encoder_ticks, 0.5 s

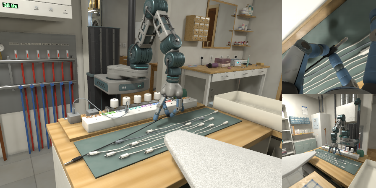R joints -24 26 22 129 0 29 -10, 515 60 836, 0 0 -100, 99 15 0, 6, tips 0 -12 156, 101 0 154, 0 13 156, -101 0 154. Torso joints 587. Base. Camera 1155 -541 1180, -80 53 -28, 54 84 4
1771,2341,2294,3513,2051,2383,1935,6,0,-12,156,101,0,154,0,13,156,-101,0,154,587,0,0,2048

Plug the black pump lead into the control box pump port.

1709,2262,2239,3462,2104,2629,1917,0,0,-7,155,111,0,147,0,5,153,-111,0,147,587,0,0,2048
